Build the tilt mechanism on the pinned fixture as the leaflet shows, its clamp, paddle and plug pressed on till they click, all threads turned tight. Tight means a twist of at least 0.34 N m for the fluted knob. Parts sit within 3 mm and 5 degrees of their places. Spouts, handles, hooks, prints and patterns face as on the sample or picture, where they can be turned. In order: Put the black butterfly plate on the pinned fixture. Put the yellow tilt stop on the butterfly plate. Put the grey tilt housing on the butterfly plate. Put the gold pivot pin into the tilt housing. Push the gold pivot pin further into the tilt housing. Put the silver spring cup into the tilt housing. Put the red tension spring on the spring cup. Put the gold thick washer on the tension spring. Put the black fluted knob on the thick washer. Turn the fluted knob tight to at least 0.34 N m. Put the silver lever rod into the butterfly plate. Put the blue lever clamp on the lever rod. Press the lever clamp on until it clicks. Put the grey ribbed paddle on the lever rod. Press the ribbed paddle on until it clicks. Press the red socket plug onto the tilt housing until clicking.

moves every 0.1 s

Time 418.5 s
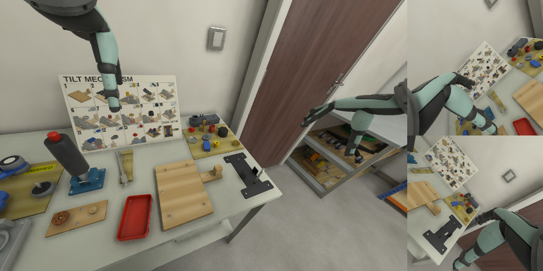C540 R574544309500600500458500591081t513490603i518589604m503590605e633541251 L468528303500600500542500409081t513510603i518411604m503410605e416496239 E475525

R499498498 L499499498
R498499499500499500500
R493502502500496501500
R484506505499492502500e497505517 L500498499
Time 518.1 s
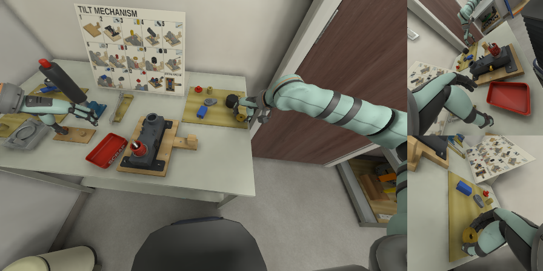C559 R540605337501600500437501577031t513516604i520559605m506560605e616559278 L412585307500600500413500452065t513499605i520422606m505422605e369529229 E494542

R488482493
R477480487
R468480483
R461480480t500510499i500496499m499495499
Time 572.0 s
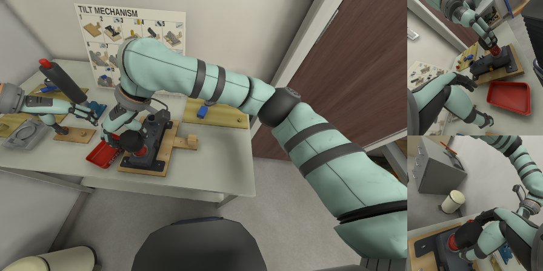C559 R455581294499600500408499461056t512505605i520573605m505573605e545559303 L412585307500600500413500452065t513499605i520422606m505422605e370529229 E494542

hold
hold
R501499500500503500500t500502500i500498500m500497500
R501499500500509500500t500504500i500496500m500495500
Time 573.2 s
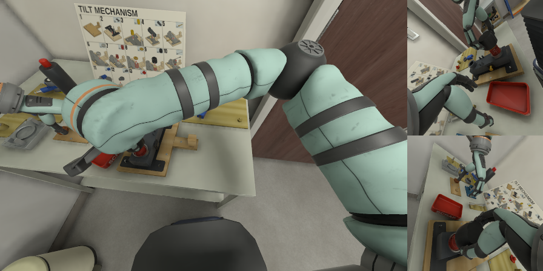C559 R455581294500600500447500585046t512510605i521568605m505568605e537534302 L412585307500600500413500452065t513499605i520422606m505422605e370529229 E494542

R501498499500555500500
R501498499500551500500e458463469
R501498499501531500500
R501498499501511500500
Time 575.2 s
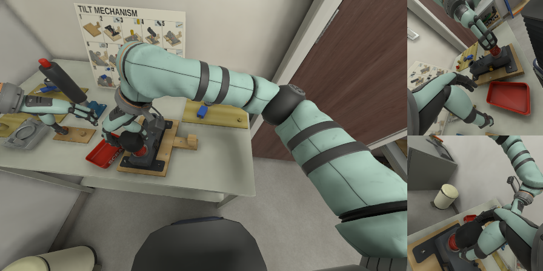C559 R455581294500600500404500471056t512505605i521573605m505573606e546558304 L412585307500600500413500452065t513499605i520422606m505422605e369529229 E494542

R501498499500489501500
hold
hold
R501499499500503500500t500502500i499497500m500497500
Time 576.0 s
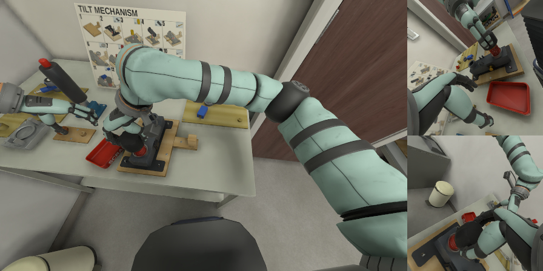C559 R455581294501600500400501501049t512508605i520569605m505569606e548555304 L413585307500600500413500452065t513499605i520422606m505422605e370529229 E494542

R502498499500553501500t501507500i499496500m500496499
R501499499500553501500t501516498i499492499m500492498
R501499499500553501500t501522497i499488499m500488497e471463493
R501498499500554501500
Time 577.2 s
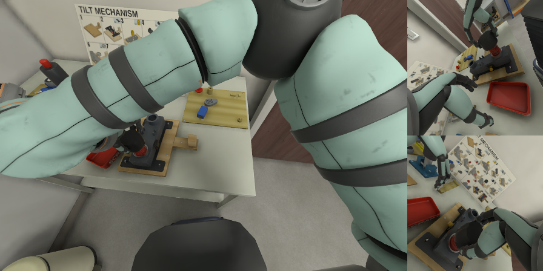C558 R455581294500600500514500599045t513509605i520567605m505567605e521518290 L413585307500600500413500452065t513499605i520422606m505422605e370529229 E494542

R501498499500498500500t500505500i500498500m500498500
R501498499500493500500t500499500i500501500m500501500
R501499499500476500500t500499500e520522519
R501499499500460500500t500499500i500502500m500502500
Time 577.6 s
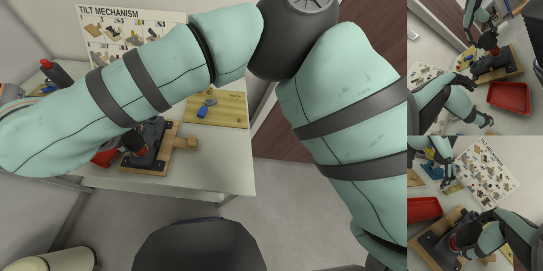C558 R455581294500600500496500600049t513508605i520569605m505569606e526521294 L413585307500600500413500452065t513499605i520422606m505422605e370529229 E494542

R501499500500453500500t500498500i500502500m500502500
R501498499500452501500t499496500i500504500m500504500
R501498499500452501500t499496500i500503500m500503500
R501499499501451500500t499498500
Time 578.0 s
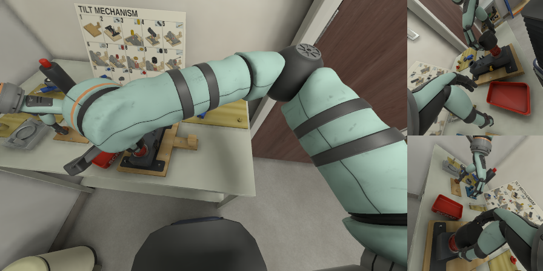C559 R454581294500600500431500572056t513504605i520573605m505573605e541540303 L413585307500600500413500452065t513499605i520422606m505422605e370529229 E494542

R501499499501451500500t500501500
R501499499500452500500e515536501
R501499499500452500500
R502499499500455501500
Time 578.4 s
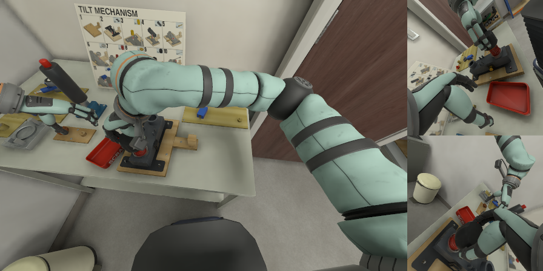C559 R455581294501600501400501506056t513505605i520573605m505573605e548555304 L412585307500600500413500452065t513499605i520422606m505422605e369529229 E494542

R502498499500472501500
R501498499
hold
R501498499500500500500
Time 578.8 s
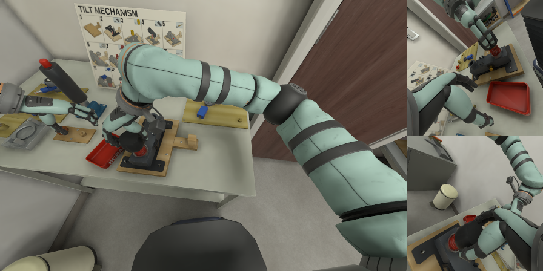C559 R455581294499600500402500481055t513505605i520573605m505573605e547557304 L412585307500600500413500452065t513499605i520422606m505422605e370529229 E494542

hold
Rt500501500i500498500m500497500
R501499499500503500500t500504500i500495500m500495500
R501499499500508500500m500495500
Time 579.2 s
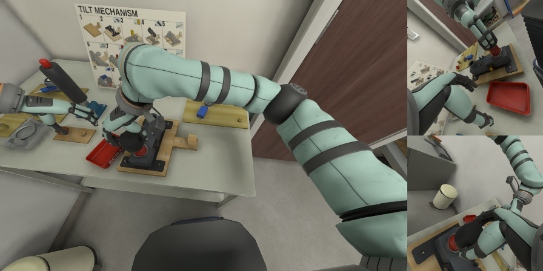C559 R455581294500600500402500483052t513506605i520571605m505571606e547557304 L412585307500600500413500452065t513499605i520422606m505422605e370529229 E494542

R501499499500524500500i500495500m500496500e504494501
R502499499500540500500t500503500i499500500m500500499
R502498499500546500500t500504500i499498500m500497500
R502499499500548500500t501512499i499494500m500493499e486471499
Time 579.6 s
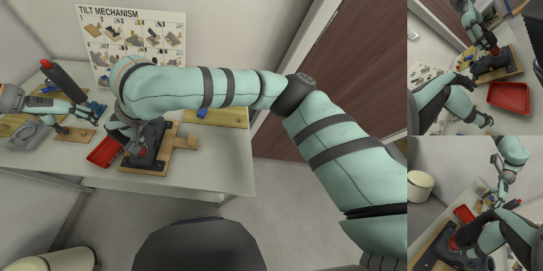C558 R455581294500600500406500534049t513509605i520570605m505570605e548550305 L412585307500600500413500452065t513499605i520422606m505422605e370529229 E494542

R501499499500549500500t501519497i499489499m500488498
R501499499500548500500t501520497i499488499m500488497
R501499499500548501500t501522496i499486498m500486497
R501499499500549501500
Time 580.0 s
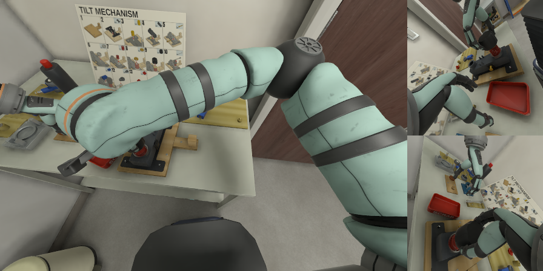C558 R455582294500600500453500588045t513510605i521568606m505568605e536533301 L412586307500600500413500452065t513499605i520422606m505422605e370530229 E494542

R501499499500549500500
R501498498500545500500i498488498m499488497
R501498498500528500500t502521496i498489498
Rt502520497i498490499
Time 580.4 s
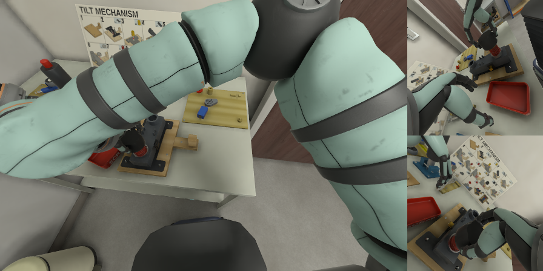C558 R455582295500600501513499599045t512510605i520568605m505568605e522518290 L413586307500600500413500452065t513499605i520422606m505422605e370530229 E494542

R502498499500501501500t502519497i499490499m500489498
Rt501518497m500490498
Rt500513498i499493499m500493498
R501498499500498500500t500505500i499498500m500498500
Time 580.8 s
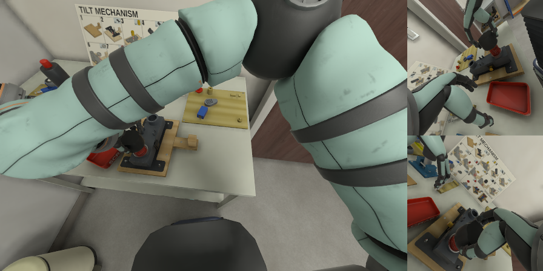C558 R455581294500600501514499599046t513509604i520568605m505568605e521518290 L413585307500600500413500452065t513499605i520422606m505422605e370529229 E494542

R501498499500492500500t499500500i500501500m500501500
R501499498500476500500t500499500i500501500m500501500e519523519
R501499498500463500500t500499500i500502500m500502500
R502498499500473500500t500498500i500502500m500502500
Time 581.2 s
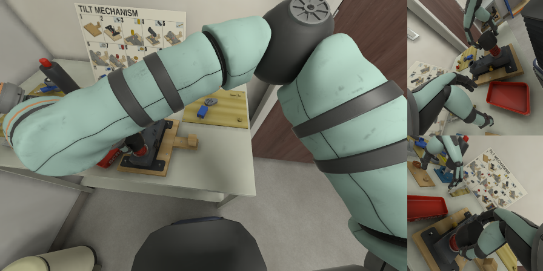C559 R455581294500600500481500598050t513508604i520570605m505570605e529525297 L413585307500600500413500452065t513499605i520422606m505422605e370529229 E494542

Rt500496500i500504500m500504500
Rt499496500i500503500m500503500
hold
Rt499500500
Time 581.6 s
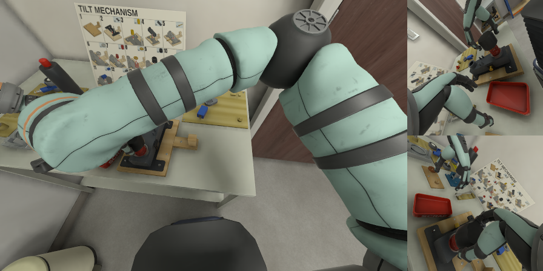C559 R455581294500600501473499596057t513504605i520573605m505573605e531527298 L413585307500600500413500452065t513499605i520422606m505422605e370529229 E494542

hold
R501499500500501501500t500505500i500495500m501495500
R501498499500503500500
R501498498500515500500t500505500i500495500m500495500
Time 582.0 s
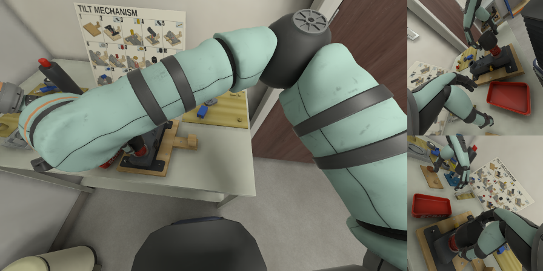C559 R455581294500600500475500597050t513507605i520570605m505570605e530526298 L413585307500600500413500452065t513499605i520422606m505422605e370529229 E494542

R501499498500533500500t500504500i500496500m500497500
R501499499500534500500t500501500i499500500m500499500
R501498499501518500500t501508500i499496500m500495499
Rt502517498i499492499m500491498
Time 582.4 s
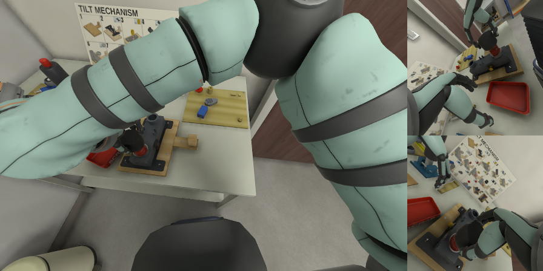C559 R455581294500600501514499599048t512509605i520570605m505569606e522517290 L413585307500600500413500452065t513499605i520422606m505422605e370529229 E494542

Rt502522497i499488499m500488497
hold
R501498499500498500500t501511499i499495500m500495499e501506503
R501498500500496500500t499500500i500501500m500501500e504509506
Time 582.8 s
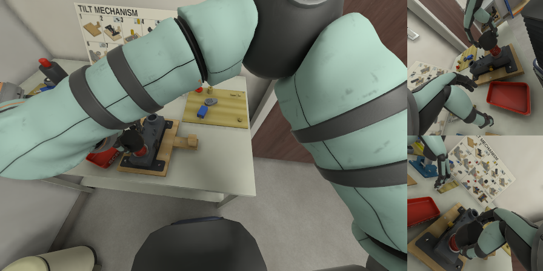C559 R455581294500600501513499599046t513510605i520568606m506568605e521518290 L413585307500600500413500452065t513499605i520422606m505422605e370529229 E494542

R501498500500485500500t500499500i500502500m500502500
R501499499500467500500t500499500i500502500m500502500
R502499499500467500500t500498500i500503500m500503500
R502498499501483500500t499497500i500503500m500503500
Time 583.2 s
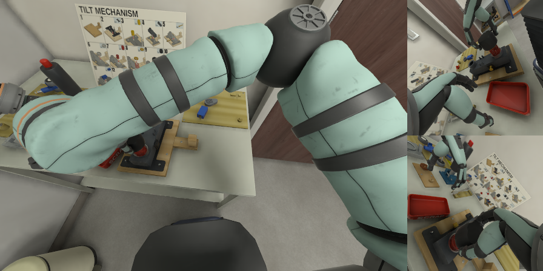C559 R455581294500600500476500597051t514507605i520571606m506571605e530527298 L413585307500600500413500452065t513499605i520422606m505422605e370529229 E494542

R501498499
hold
Rm500501500
hold
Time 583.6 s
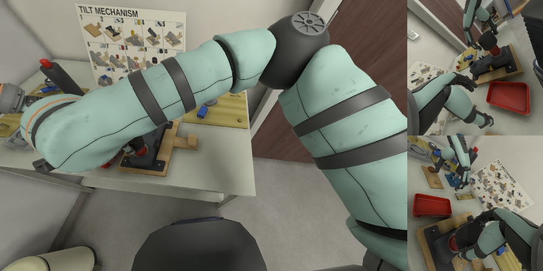C558 R455581294500600501472499596055t513505605i520573606m506573605e531527298 L413585307500600500413500452065t513499605i520422606m505422605e370529229 E494542

Rt500502500i500498500m500497500
R501499499499502501500t500504500i500496500m500495500
R501499498499508501500i500496500m500495500
R501499498500524500500t500504500i500496500m500496500
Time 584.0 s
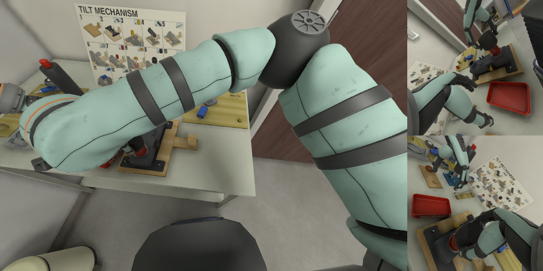C559 R455581294499600500478500598050t512507605i520570606m506569605e530526297 L412585307500600500413500452065t513499605i520422606m505422605e370529229 E494542

R501498499500537499500i500499500m500498500e470475477
R501497499501527500500t501512499i499495500m499495499
R501498499t502521497i499491499m499491498
Rt503521497i499490499m499489497
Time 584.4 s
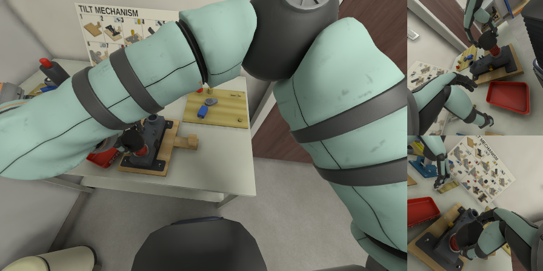C559 R455581294500600501514499599046t511510605i520569606m505569605e522518291 L413585307500600500413500452065t513499605i520422606m505422605e370529229 E494542

Rt503522496i499487498m500486497
Rt502517498i499491499m500490498
R501498500500498500500t500506500i500497500m500497500
R502498500500492500500t499500500i500501500m500501500
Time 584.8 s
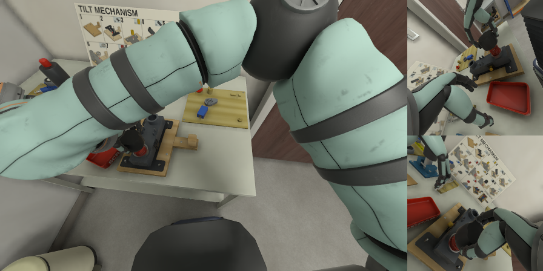C559 R455581294500600501513499599046t512509605i520568605m505568605e522519291 L413585307500600500413500452065t513499605i520422606m505422605e370529229 E494542

R502498499500476500500t499499500i500502500m500502500
R501498499500463500500t499499500i500503500m500503500
R502498500500473500500t499498500i500503500m500503500
Rt499498500i500503500m500503500
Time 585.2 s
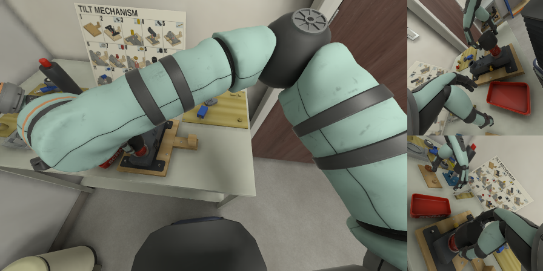C559 R455581294500600500473500596052t513506605i520571606m505571605e531527298 L413585307500600500413500452065t513499605i520422606m505422605e369529229 E494542

R500499498t499498500
hold
Rm500501500
Rt501500500
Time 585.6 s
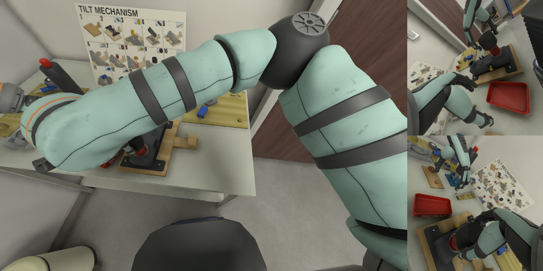C559 R455581294500600501473499596055t512505605i520573605m505573605e531527298 L413585307500600500413500452065t513499605i520422606m505422605e370529229 E494542

R502498499500501500500t501503500i500495500m500495500
R501498499500504500500
R500498499500515500500t500503500m500495500e486493492
R501499498500533500500t500503500i500497500m500497500
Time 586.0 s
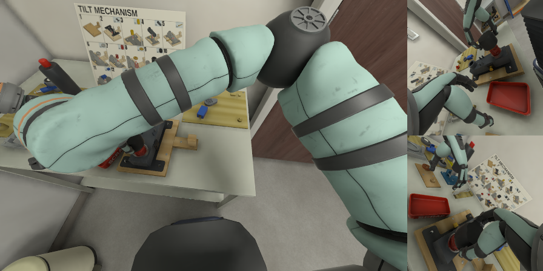C559 R455581294500600500483500599049t512507605i520569606m505569605e528525296 L412585307500600500413500452065t513499605i520422606m505422605e369529229 E494542

R501499498501534501500i499498500
R501498499501517500500t502512499i499494499m500494498
R501498499500504500500t503520498i499490499m500490498
Rt503521497i499489498m500489497
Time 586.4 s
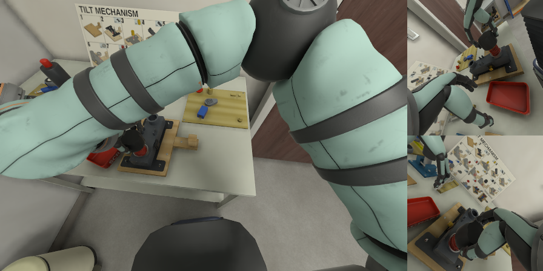C558 R455581294500600501514499599046t511509605i520568605m505568605e521519291 L413585307500600500413500452065t513499605i520422606m505422605e370529229 E494542

Rt504522496i499487498m500487497
R501498499500499500500t502511499i499494500m500494499
R501498500500496500500t500499500i500501500m500501500
R501498500500485500500i500502500m500502500
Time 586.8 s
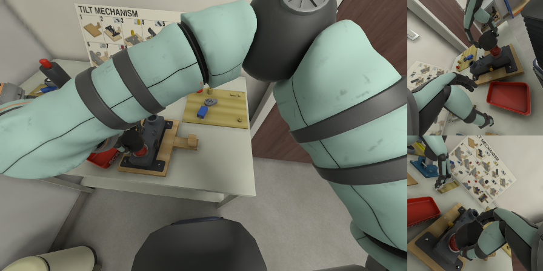C559 R455581294500600501511499599047t512508605i520568605m505567605e522519291 L413585307500600500413500452065t513499605i520422606m505422605e370529229 E494542

R501498499500467500500t500499500i500502500m500503500e527531524
R501498499500466500500t500499500i500502500m500503500
R502499500500483501500t500497500i500503500m500503500
Rt500498500
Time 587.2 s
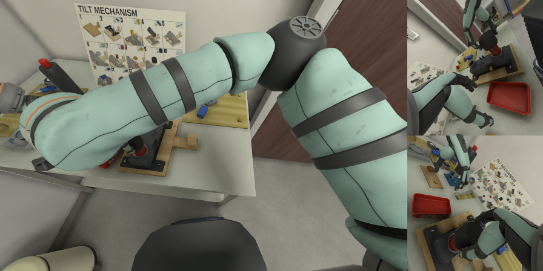C559 R455581294500600500473499596052t512506605i520571605m505571605e531529298 L412585307500600500413500452065t513499605i520422606m505422605e369529228 E494542

R500498497
Ri500502500m500501500
R501499499500501500500t501505500i499495500m500495500
R502499500500504500500
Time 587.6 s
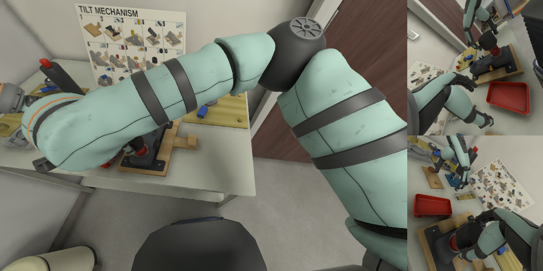C559 R455581294499600500473499596053t512506605i520572605m505571605e531529299 L413585307500600500413500452065t513499605i520422606m505422605e370529229 E494542

R501499500500515500500m500495500
R501499499500533500500t501500500i500499500m500499500
R501498498500534500500t501509500i500497500m500497500
R501498498501517500500t502518498i499493499m500493498
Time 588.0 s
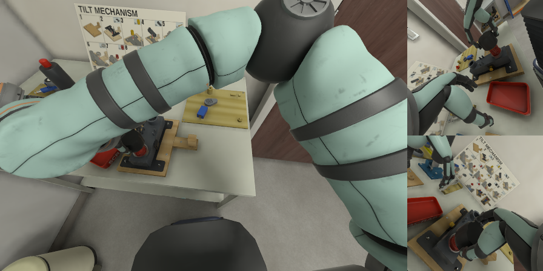C559 R455581294500600500510500599048t512508605i520569605m505569605e522519292 L413585307500600500413500452065t513499605i520422606m505422605e370529229 E494542

R501498499t503523497i499489499m500489498
hold
R501498500500500500500t503522496i499487498m500487497
Ri499488498m500488497
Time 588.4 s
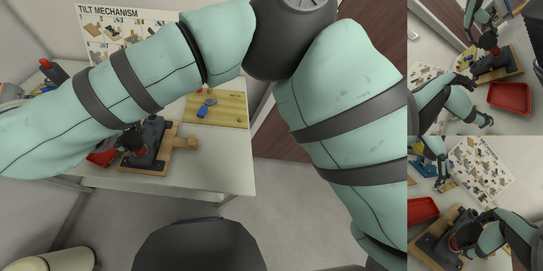C559 R455581294500600501514499599045t511510605i520567605m505567605e521518291 L413585307500600500413500452065t513499605i520422606m505422605e370529229 E494542

R501498499i499489498m500489497
R501498499500499500500t502511499i499495500m500495499
R501498500500497500500t500500501i499500500m500500501
R501498500500485500500t500499500i500501500m500501500e512517513
R501499499500467500500t500499500i500502500m500502500
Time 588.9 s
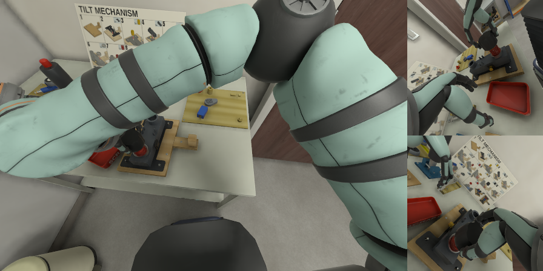C558 R455581295500600501503499600048t511507605i520568605m505569606e524521293 L413585307500600500413500452065t513499605i520422606m505422605e370529229 E494542

R502499499500466500500t500499500i500502500m500502500
R502498499500483501500t500498500i500503500m500503500
R500498498500496501500t500497500i500503500m500503500
hold
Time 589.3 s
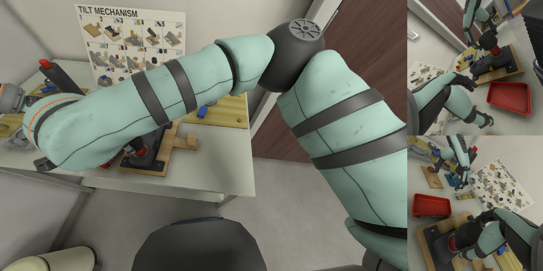C559 R455581294499600501472499596053t512506605i520572605m505572606e531529299 L412585307500600500413500452065t513499605i520422606m505422605e369529229 E494542

Rt500499500i500502500m500502500
Rt501500500
Ri500497500m500497500
R502499500500502500500t501503500i500495500m500495500
